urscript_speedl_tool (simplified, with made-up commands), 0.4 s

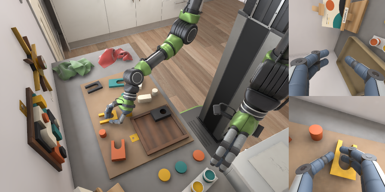R -174 727 487, -70 68 -22, -54 -30 79, 12, tips 0 -14 144, 12 14 146, -12 16 146. L 185 459 174, -56 51 -66, 33 86 38, 36, tips 0 27 145, 12 -26 147, -12 -26 147. Base. Camera 1542, -1 76 65, 100 1 0

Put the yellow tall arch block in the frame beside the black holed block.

right: speedl(in_tool([-0.008, -0.003, 0.008, 0.00, 0.00, 0.00]), a=5)
right: rq_move(223)
right: set_thumb([0.000, -0.005, 0.003])
right: set_index([0.000, 0.002, 0.001])
right: set_middle([0.000, 0.000, 0.000])
left: speedl(in_tool([0.000, 0.000, 0.000, 0.00, 0.00, 0.00]), a=5)
left: rq_move(182)
left: set_thumb([0.000, 0.000, 0.000])
left: set_index([0.000, 0.000, 0.000])
left: set_middle([0.000, 0.000, 0.000])
set_base([0.000, 0.000, 0.000])
